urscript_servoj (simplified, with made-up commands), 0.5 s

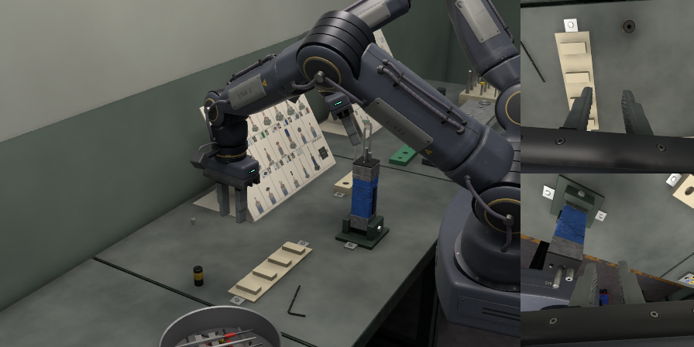R joints 2 37 21 93 -30 87 13, 406 -172 218, -39 -14 -91, 36 -93 -1, 25. L joints -3 52 12 75 -33 62 -80, 569 129 141, -1 0 -100, 95 -32 -1, 34. Torso joints 542. Base. Camera 77 1126 721, 36 -84 -41, -92 -39 -2
right: servoj([0.0399, 0.6456, 0.3709, 1.6258, -0.5258, 1.5123, 0.2219])
right: rq_move(197)
left: servoj([-0.0457, 0.9067, 0.2078, 1.3106, -0.5793, 1.0854, -1.4013])
left: rq_move(175)
set_torso([0.542])
set_base([0.000, 0.000, 0.0000])

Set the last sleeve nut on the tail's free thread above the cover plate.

right: servoj([-0.0638, 0.7698, 0.4393, 1.4896, -0.6757, 1.6321, 0.0067])
left: servoj([0.0636, 1.0582, 0.1651, 1.0910, -0.5702, 1.0786, -1.4531])
left: rq_move(174)
